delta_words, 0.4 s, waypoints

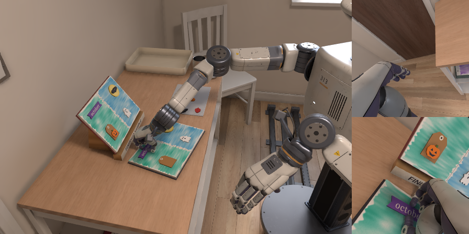R -157 799 822, 0 100 0, -90 0 43, 9, tips 16 30 107, 18 62 108, 6 45 63, -10 43 56, -22 42 51. L 177 588 433, 0 100 0, 96 0 29, 96, tips 15 12 123, 21 -106 124, 4 -106 125, -13 -107 122, -28 -104 102. Base. Camera 813, -2 61 79, 100 4 0

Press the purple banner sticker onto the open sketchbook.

R down 5 tipaway 0 close 9t500504498i501494497m500499501r500500500l501499501 L right 0 B500500500
